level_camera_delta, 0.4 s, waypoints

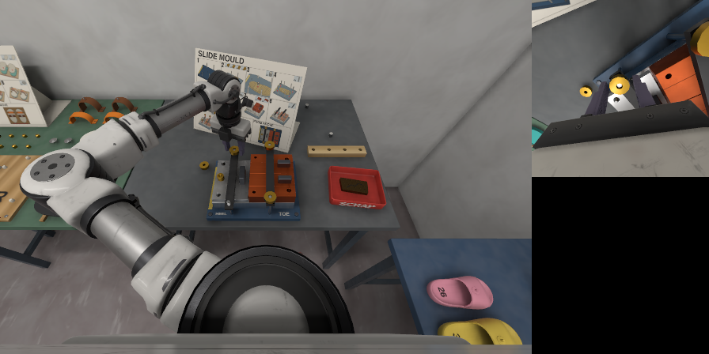R -104 521 489, 0 100 1, 92 1 -39, 43. Base. Head 0 54. Camera 603, 0 81 58, 100 0 0

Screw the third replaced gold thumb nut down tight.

R500500500500453500500 B500500500 E499500
